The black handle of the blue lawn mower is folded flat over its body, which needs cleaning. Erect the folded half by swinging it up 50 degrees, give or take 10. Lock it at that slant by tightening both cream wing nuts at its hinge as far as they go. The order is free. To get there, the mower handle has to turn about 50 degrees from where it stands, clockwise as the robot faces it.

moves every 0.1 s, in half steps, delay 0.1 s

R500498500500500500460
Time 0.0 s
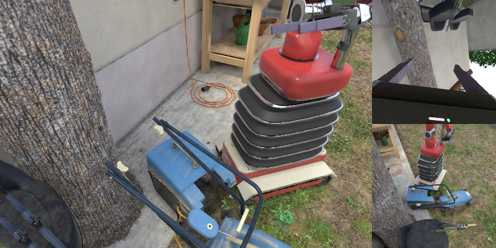C540 R565564429403507477519464408128

R499496499504500496460
R497496497510500491460
R493512495515498484500
R490540495522496477460
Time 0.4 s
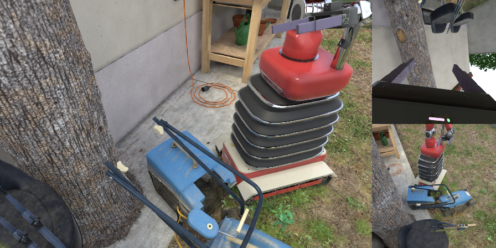C540 R565564428403512478517468407116

R490566495525494471460
R492580497526494469468
R496588498526494469500
R497590500524494467500
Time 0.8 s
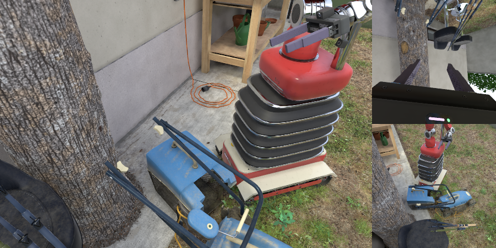C540 R563578428408534478516480403080

R501594501523494466500
R503596503521494464500
R504600504521494464500
R504600504519494464500
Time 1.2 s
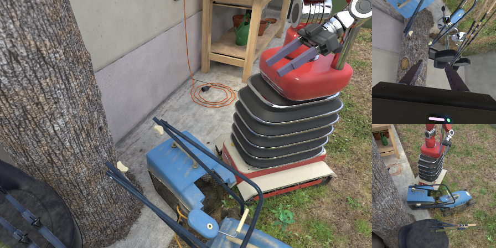C540 R563597428420557482516492402070

R508604506517494463500
R511604506513492461500
R513606505510494461500
R514606506507494461500
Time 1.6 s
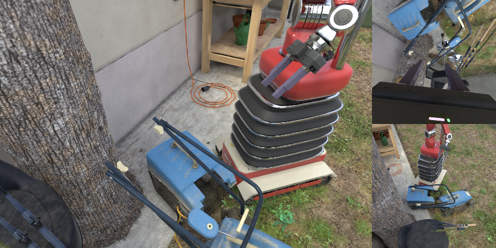C540 R565618429438577486519498402070

R515608505505494458500
R517608504502496458500
R517610501498498459500
R516612499493498460500
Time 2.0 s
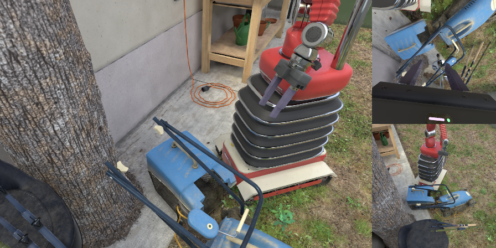C540 R568641430462592488521495402070

R514612498488500460500
R513610496485502462500
R512608495482506465500
R510606496479508465500
